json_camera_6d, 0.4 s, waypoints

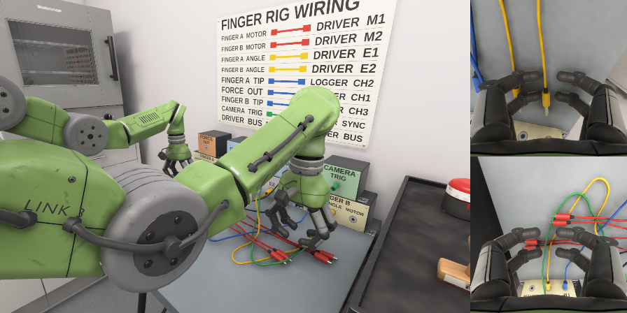R 128 166 482, -1 95 32, -76 -22 61, 21, tips 19 -18 131, 18 18 131, -18 18 131, -18 -18 131. L -200 93 875, 3 95 30, -88 -12 46, 21, tips 18 18 131, 18 -19 130, -18 -18 131, -18 18 131. Base. Camera 370, 1 -95 -32
{"right": {"position": [0.128, 0.166, 0.482], "rotation": [-0.652, 0.236, -0.721, -0.758, -0.219, 0.614], "gripper": 0.021, "thumb": [0.019, -0.018, 0.131], "index": [0.018, 0.018, 0.131], "middle": [-0.018, 0.018, 0.131], "ring": [-0.018, -0.018, 0.131]}, "left": {"position": [-0.200, 0.093, 0.875], "rotation": [-0.474, 0.275, -0.836, -0.880, -0.115, 0.461], "gripper": 0.021, "thumb": [0.018, 0.018, 0.131], "index": [0.018, -0.019, 0.130], "middle": [-0.018, -0.018, 0.131], "ring": [-0.018, 0.018, 0.131]}, "base": [0.000, 0.000, 0.000]}

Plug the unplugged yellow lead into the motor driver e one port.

{"right": {"position": [0.128, 0.167, 0.481], "rotation": [-0.652, 0.236, -0.721, -0.758, -0.220, 0.614], "gripper": 0.021, "thumb": [0.019, -0.019, 0.131], "index": [0.018, 0.019, 0.131], "middle": [-0.018, 0.018, 0.131], "ring": [-0.018, -0.018, 0.131]}, "left": {"position": [-0.204, 0.093, 0.877], "rotation": [-0.474, 0.274, -0.837, -0.880, -0.158, 0.447], "gripper": 0.021, "thumb": [0.018, 0.018, 0.131], "index": [0.018, -0.018, 0.130], "middle": [-0.018, -0.018, 0.131], "ring": [-0.018, 0.018, 0.131]}, "base": [0.000, 0.000, 0.000]}
